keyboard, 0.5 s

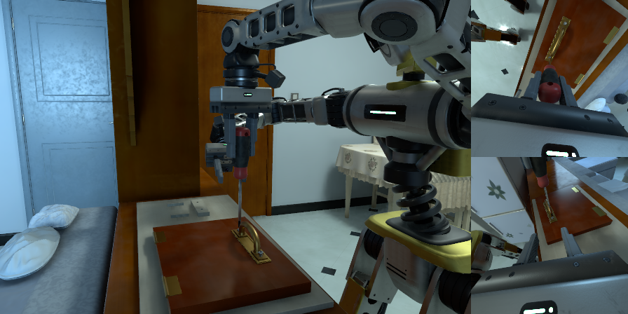R -8 184 763, 16 41 -90, -98 0 -17, 45. L 11 98 624, 0 100 -1, -87 0 -49, 33. Base. Camera 298, 0 17 98, 100 0 0

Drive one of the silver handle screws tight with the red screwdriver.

L> a1 w2 q60 x33
